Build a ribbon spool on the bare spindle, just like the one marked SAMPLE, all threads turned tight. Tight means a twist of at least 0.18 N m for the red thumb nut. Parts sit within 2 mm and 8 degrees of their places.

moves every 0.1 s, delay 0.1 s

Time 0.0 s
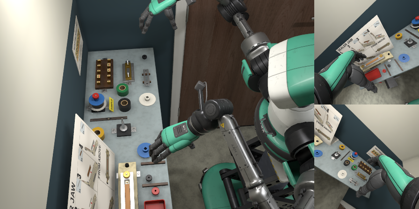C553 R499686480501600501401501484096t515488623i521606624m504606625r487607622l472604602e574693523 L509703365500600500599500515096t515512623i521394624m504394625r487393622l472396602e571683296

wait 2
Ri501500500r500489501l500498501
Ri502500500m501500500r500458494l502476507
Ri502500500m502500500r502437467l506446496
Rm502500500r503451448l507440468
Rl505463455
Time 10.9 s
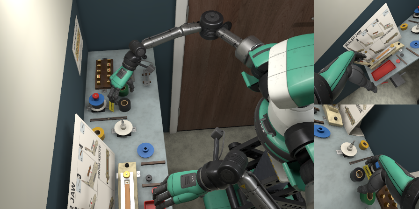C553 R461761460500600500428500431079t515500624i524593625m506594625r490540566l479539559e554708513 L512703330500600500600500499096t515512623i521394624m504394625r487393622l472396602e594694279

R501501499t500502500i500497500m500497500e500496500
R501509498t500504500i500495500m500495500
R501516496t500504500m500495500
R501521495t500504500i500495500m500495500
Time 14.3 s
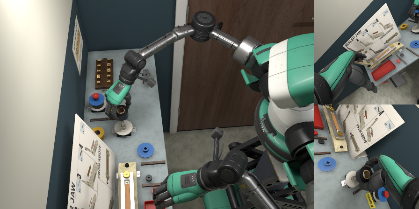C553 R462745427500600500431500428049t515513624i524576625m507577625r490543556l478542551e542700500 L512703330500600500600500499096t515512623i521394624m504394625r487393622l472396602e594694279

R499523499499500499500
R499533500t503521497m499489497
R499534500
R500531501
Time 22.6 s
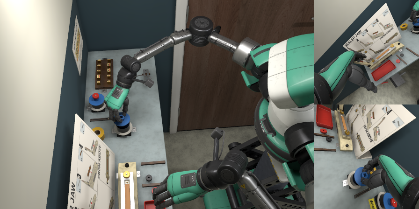C553 R462754426502600494441497419016t516528625i524559626m506559625r490543556l478542551e541705500 L512703330500600500600500499096t515512623i521394624m504394625r487393622l472396602e594694279

R501515500
R500514501
R500509501t502518495
hold
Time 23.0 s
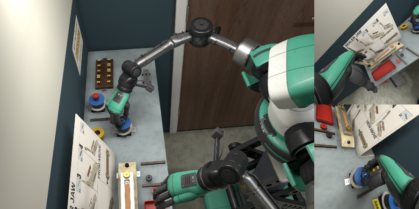C553 R462760426502600494441497419016t515528625i524559626m506559625r490543556l478542551e541707500 L512703330500600500600500499096t515512623i521394624m504394625r487393622l472396602e593695279

Rt502520494i498489496m500493497
Rt502521493i498488495
Rt501517495i498490496m500494497
R499500500t500506499i499497499m500498499
R499499500t500499500i499501500m499500500
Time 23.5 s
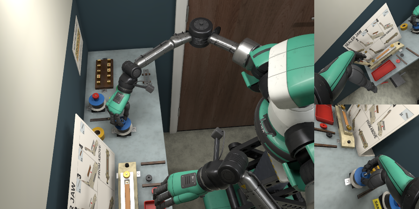C553 R462760426502600494441497419016t515528625i525558626m506559625r490543556l478542551e541707500 L512703330500600500600500499096t515512623i521394624m504394625r487393622l472396602e593695279

Rt500498500i499501500m500501500
Rt500498500i500502500m500502500
Rt500498500i500502500m500503500
R500498500t500495500i500507500m500507500r500499501l500499501
R501487500500501500500t500491499i500513499m500511500r500499502l500500503
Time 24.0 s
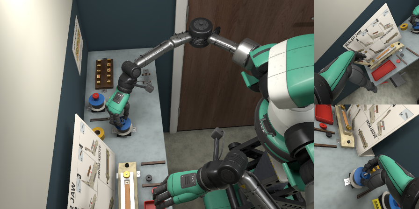C553 R462760427502600494441497419022t515525625i524562626m506562625r490543556l478542551e541707500 L512703330500600500600500499096t515512623i521394624m504394625r487393622l472396602e593695279

R502474498500504500500t500488499i500516499m500515500r500498506l500499504
R506464490500507500500i500512500m500512500r500499504l501498506
R511461480500509500500t500497500
R517471467501511500500i500502500r500500502l501500502e498479493
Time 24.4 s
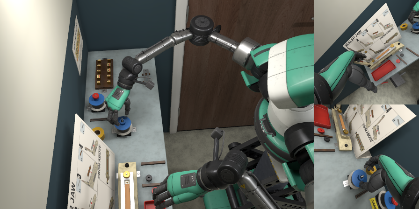C553 R463752425502600494437497422049t515513624i524578625m506577625r490541561l478540555e541704500 L512703330500600500600500499096t515512623i521394624m504394625r487393622l472396602e593695279

R522485458501511500500l500500502e496479489
R525496453501511500500r500500502
R525499452501511500500r500500502
R526500452501511500500r500500502l501499501
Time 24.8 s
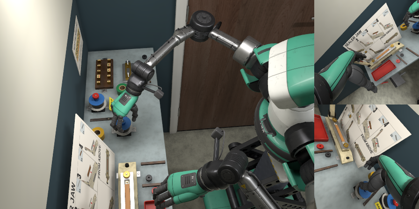C553 R471744410501600495426497433052t515513624i524580626m506580625r490541563l478540559e540696496 L512703330500600500600500499096t515512623i521394624m504394625r487393622l472396602e593694279

R526499452501511500500r500500502e488484470
R526499452501511500500e488484465
R525499452501511500500e489485461
R525500452501510500500e490487457
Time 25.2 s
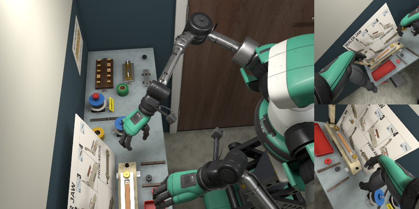C553 R481744390500600497417499445052t515513624i524580625m506580625r490541565l479539560e535690484 L512703330500600500600500499096t515512623i521394624m504394625r487393622l472396602e593694279

R525501452501510500500
R525505453501511500500
R524513456501511500500
R518527466501510500500e495505458
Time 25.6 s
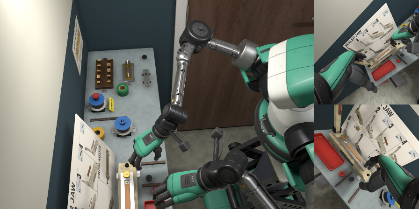C553 R489744373500600499410499456052t515513624i524580625m506580625r490541565l479539560e531686466 L512703330500600500600500499096t515512623i521394624m504394625r487393622l472396602e593695279

R512539478500508500500e497510468
R506540490500506500500
R502531497
R500517500500501500500
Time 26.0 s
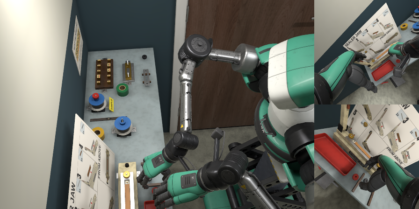C553 R496758361500600500405500469052t515513624i524580625m506580625r490541566l479539560e529689452 L512703330500600500600500499096t515512623i521394624m504394625r487393622l472396602e593695279

hold
hold
hold
hold
